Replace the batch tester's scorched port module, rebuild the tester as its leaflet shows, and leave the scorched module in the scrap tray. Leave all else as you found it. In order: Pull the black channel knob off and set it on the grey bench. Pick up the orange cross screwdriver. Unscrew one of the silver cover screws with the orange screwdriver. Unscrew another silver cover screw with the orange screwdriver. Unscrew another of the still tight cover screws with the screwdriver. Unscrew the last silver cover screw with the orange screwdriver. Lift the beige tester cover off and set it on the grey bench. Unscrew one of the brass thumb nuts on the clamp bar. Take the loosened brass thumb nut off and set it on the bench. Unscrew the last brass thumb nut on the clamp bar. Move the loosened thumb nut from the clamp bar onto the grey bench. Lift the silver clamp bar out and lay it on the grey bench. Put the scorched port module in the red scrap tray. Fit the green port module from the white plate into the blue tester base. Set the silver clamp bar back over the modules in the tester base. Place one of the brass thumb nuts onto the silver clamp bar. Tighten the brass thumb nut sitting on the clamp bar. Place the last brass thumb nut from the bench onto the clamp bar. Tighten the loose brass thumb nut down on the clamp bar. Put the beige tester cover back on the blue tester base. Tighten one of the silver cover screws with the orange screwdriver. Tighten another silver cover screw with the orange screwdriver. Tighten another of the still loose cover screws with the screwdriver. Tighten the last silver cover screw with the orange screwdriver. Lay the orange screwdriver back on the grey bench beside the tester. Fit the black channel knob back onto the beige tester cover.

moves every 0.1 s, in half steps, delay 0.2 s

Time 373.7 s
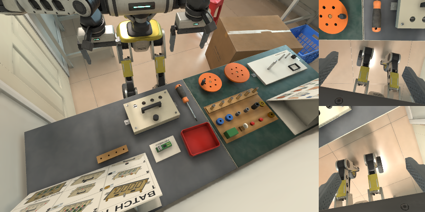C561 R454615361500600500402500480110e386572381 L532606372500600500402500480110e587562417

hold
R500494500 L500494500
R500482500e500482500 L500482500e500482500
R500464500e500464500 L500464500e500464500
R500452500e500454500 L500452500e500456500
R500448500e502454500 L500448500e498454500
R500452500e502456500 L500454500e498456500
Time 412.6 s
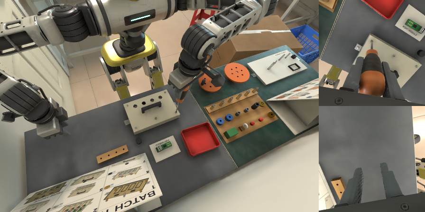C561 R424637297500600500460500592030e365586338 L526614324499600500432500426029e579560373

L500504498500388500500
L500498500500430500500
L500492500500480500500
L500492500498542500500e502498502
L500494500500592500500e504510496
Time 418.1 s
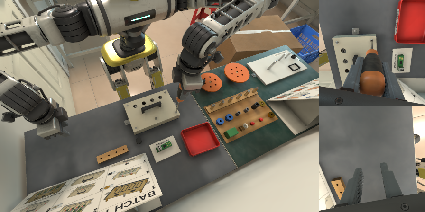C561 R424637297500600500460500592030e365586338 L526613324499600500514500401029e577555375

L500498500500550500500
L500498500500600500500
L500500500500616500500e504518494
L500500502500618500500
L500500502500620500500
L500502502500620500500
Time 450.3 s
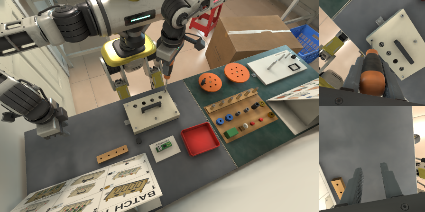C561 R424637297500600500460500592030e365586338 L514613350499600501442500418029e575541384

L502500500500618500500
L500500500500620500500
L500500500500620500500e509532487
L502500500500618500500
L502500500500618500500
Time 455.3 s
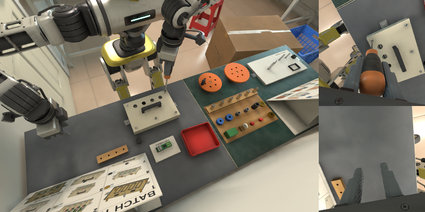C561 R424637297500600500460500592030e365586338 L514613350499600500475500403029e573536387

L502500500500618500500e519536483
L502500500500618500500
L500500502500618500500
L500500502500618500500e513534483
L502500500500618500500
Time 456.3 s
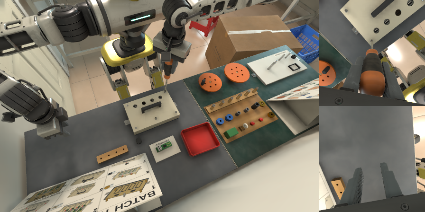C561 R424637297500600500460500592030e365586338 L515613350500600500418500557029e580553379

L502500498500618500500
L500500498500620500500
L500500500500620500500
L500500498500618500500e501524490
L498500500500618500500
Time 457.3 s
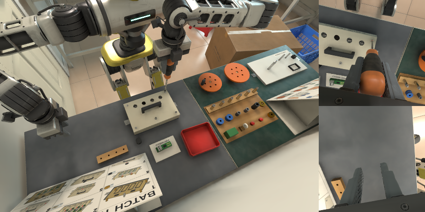C561 R424637297500600500460500592030e365585338 L515613350500600500596500529029e582569373

L498506500500570500500
L500512500500516500500
L500510500500456500500
L502506500500412500500e503482508
L502506500500392500500
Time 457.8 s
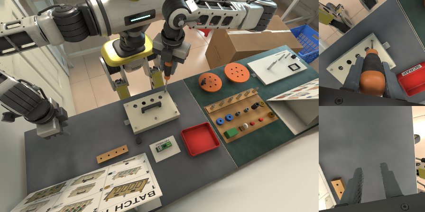C561 R424637297500600500460500592030e365586338 L514614350500600499591500458029e582571373

L502506502500386500500
L502506502500384500500e503476510
L502506502502384502500
L500506502502386502500
L500506502500386500500
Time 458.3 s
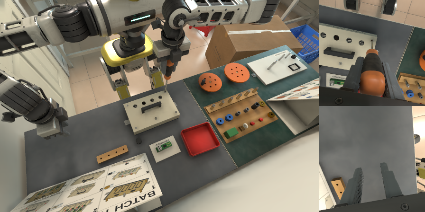C561 R424637297500600500460500592030e365586338 L515614350501600499588500548029e582565375

L498506502500386500500
L498506502500386502500
L500506500500386502500
L498506500500386502500
L498506500500384502500e495472512
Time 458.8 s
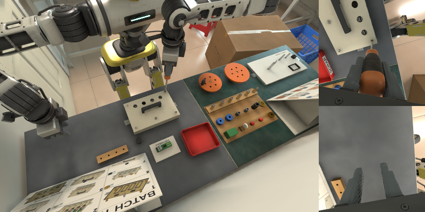C561 R424637297500600500460500592030e365586338 L515614350501600500501500600029e581559377

L498506500500384500500
L498506500500386502500
L498506500500386502500e493470514
L498506500500386500500
L498506500500386500500
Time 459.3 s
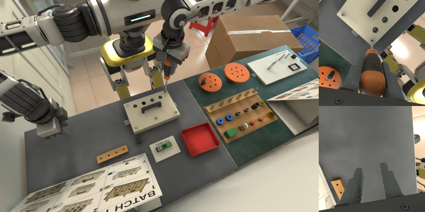C561 R424637297500600500460500592030e365586338 L514614350501600501413500550029e580552379

L500506500498386500500e487468515
L500506500498392500500
L500506498500432500500
L500506498500474500500
hold
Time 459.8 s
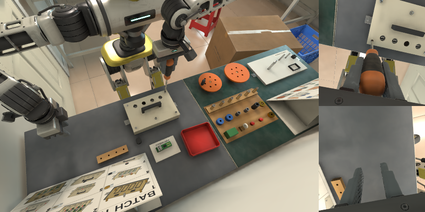C561 R424637297500600500460500592030e365586338 L514614350500600500413500451029e576543383

hold
L500494500
L498484500500506500500
L484484493500536500500
L469492484500570500500e482512469
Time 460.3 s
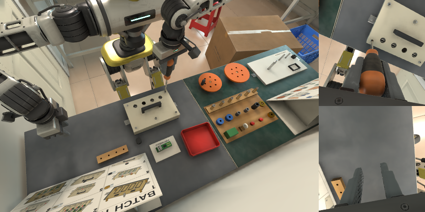C561 R424637297500600500460500592030e365586338 L514614350500600501419500442029e576542383

L459498479500592500500e473518456
L453500477500606500500e471526450
L451500477500612500500e467530450
L449498477500612500500e465530454
L449498477500612500500e463530455
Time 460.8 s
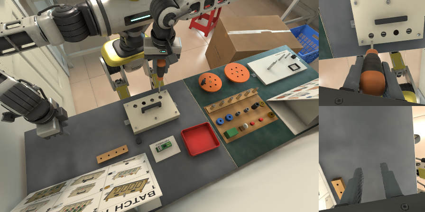C561 R424637297500600500460500592030e365585338 L506611346500600501400500505029e571546375

L451498477500612500500e461528459
L451500477500612500500e458530461
L451500477500612500500e458530465
L451498477500612502500e456528469
L451498477500612500500e454528471
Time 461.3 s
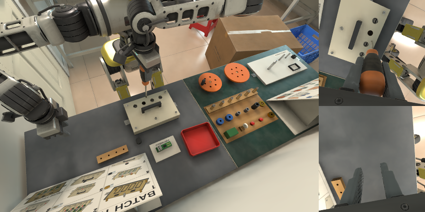C561 R424637297500600500460500592030e365586338 L492611340501600500455500589029e560554363

L449498477500614500500e452524475
L449498479500612500500e451520479
L455498479500602500500e457518483
L463500483500586502500e465514488
L479500491498550502500
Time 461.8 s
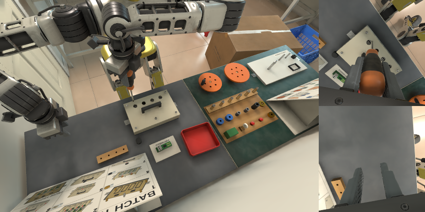C561 R424637297500600500460500592030e365586338 L479610333501600500556499583029e547561355

L494500496498518500500
hold
L500500500
L500500500500506500500
L498506500500544500500
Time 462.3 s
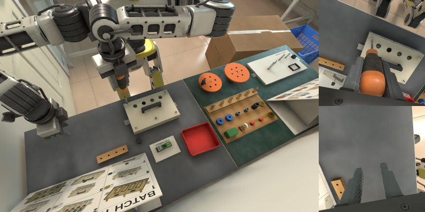C561 R424637297500600500460500592030e365586338 L474610331501600499584500554029e541563353

L496512500502578500500
L496516502502560500500
L500518500
L502516500
L502512500500492500500
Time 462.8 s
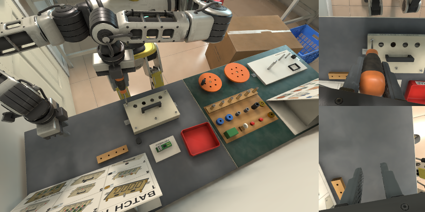C561 R424637297500600500460500592030e365586338 L473613331500600500598500517029e541567352

L500508500500452500500e502492502
L500506502500410500500e500484504
L500506502500390500500
L500506502500386500500
L500506502500384500500e502480506
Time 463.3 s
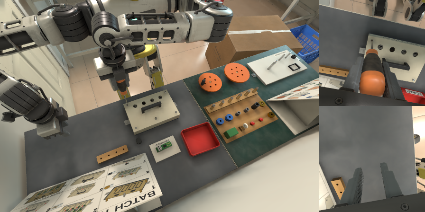C561 R424637297500600500460500592030e365585338 L473615331500600499588500548029e542566353

L500506502500384500500
L500506502500384500500
L498506500500384500500e498480506
L498506500500384500500
L498506500500384500500e495478508
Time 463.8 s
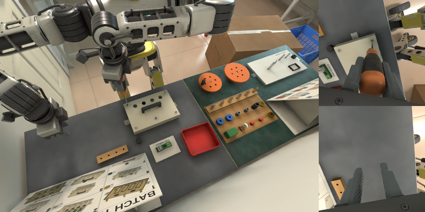C561 R424637297500600500460500592030e365586338 L473615332501600500500500600029e541561354

L498506500498386500500
L498506500498386500500e495472512
L498506500498384500500
L498506500498384500500
L498506498498384500500e491470513
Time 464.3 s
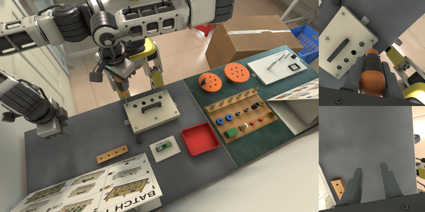C561 R424637297500600500460500592030e365586338 L473615332500600501413500549029e540555356

L498506498500384500500
L498506498500384500500e487468517
L500506498498384500500
L500506498498386498500
L500504498498394498500e481468519
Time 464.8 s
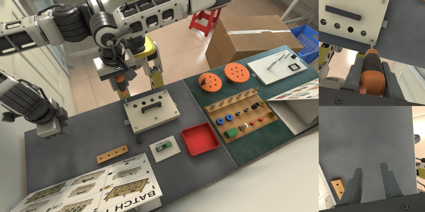C561 R424637297500600500460500592030e365586338 L473614332499600501416500446029e538547360

L500498498498432498500
L500492500498482500500
L500492500500544500500
L502496500500592500500e513522485
L502500500500614500500
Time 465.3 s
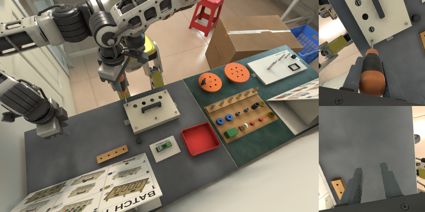C561 R424637297500600500460500592030e365586338 L472614331499600500470500404029e535541364

L500500502500618500500
L500500502500618500500e511532483
L502500500500618500500
L502500502500620500500
L502500500500620500500e505526488
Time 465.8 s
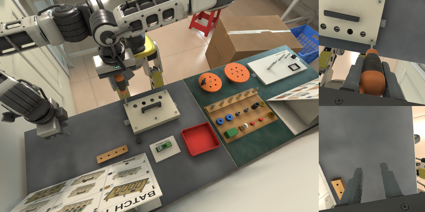C561 R424637297500600500460500592030e365585338 L473613332499600500404500473029e539549359

L502500500500618498500
L500500500500618500500
L500500500500620500500e503526490
L502500498500620500500
L500500498500618500500
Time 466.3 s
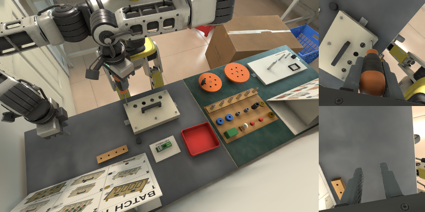C561 R424637297500600500460500592030e365586338 L473613332500600500434500575029e541557356

L500500498500618500500e500518494
L500500500500618500500
L498498500500620500500
L498500498500620500500e498520494
L500500498500618500500
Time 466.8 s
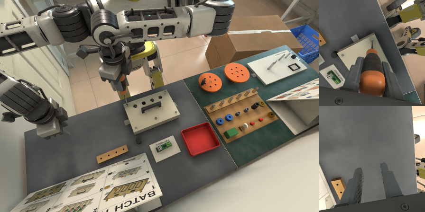C561 R424637297500600500460500592030e365586338 L473613331500600500539500592029e542563354

L500500500500618500500
L498500500500620500500e502512498
L498500500500620500500
L498500500500610500500e500492502
L500506500500568500500
